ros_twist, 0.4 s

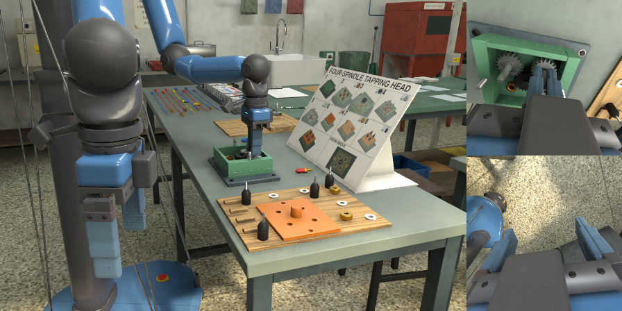R 257 -698 156, 0 0 -100, 0 -100 0, 94. L 427 -72 69, 0 0 -100, 35 -94 0, 9. Base. Camera 412 -1112 415, -4 94 -33, 100 4 0

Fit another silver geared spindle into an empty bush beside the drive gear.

right_twist: {linear: {x: 0.000, y: 0.000, z: 0.000}, angular: {x: 0.00, y: 0.00, z: 0.00}}
right_gripper: {position: 0.094}
left_twist: {linear: {x: 0.000, y: 0.000, z: 0.000}, angular: {x: 0.00, y: 0.00, z: 0.00}}
left_gripper: {position: 0.026}
cmd_vel: {linear: {x: 0.000, y: 0.000}, angular: {z: 0.000}}
